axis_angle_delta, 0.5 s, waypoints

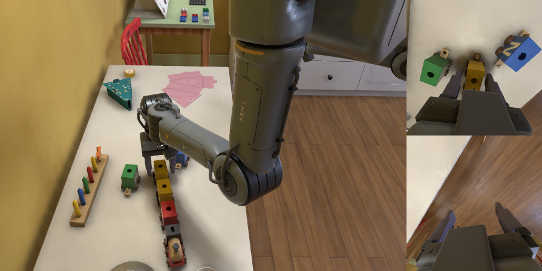R 267 -287 165, 0 0 -100, 0 -100 0, 94. L 363 157 49, 0 0 -100, -61 -79 0, 54. Base. Camera -202 679 800, 48 -60 -64, -77 -64 2

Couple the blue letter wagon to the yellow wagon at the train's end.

right position: 0.0 0.0 0.0
left position: 0.2 -1.4 3.3
base: 0.0 0.0 0.0
